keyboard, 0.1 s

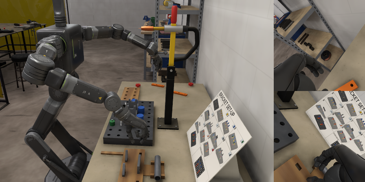R 1 600 864, 2 99 -13, 98 1 21, 20, tips 15 30 124, 24 64 125, 6 64 125, -10 40 66, -22 39 59. L 175 567 1807, 0 100 2, -44 2 -90, 36, tips 15 -21 124, 24 -72 126, 6 -72 125, -10 -40 66, -21 -39 60. Base. Camera 670, 0 39 92, 100 0 0

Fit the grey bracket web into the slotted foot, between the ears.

R> d2 f6 s15 e4 L> x1
